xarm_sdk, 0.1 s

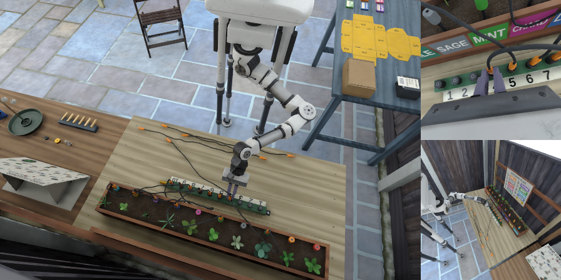R 804 82 73, 66 -2 -75, -2 -100 1, 12. Base. Camera 1146 114 1151, -48 -16 -86, -29 96 -2
arm.set_servo_cartesian([803.7, 82.2, 73.3, 179.1, -41.5, -0.5])
arm.set_gripper_position(92)
base.move(0.0, 0.0, 0.0)

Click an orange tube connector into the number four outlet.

arm.set_servo_cartesian([803.7, 81.1, 56.6, 179.3, -39.6, -0.6])
arm.set_gripper_position(4)
base.move(0.2, 0.1, 0.0)
